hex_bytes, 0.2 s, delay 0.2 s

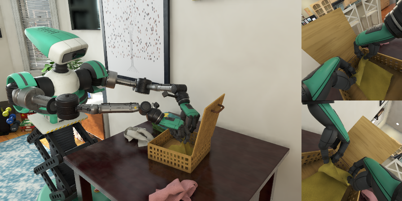R 127 507 937, 33 94 -10, 91 -35 -24, 0, tips 18 42 122, 23 58 125, 6 57 124, -10 43 56, -22 42 51. L 158 505 1025, -11 97 -20, -54 11 83, 0, tips 16 -40 124, 24 -53 126, 6 -53 124, -10 -43 56, -22 -42 51. Camera 1352, -1 32 95, 100 3 0

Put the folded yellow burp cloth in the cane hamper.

80A79581D85780B809FED80080080080080080080080080080080080080080080083186C86683A812805FFF800800800800800800800800800800800800800800800
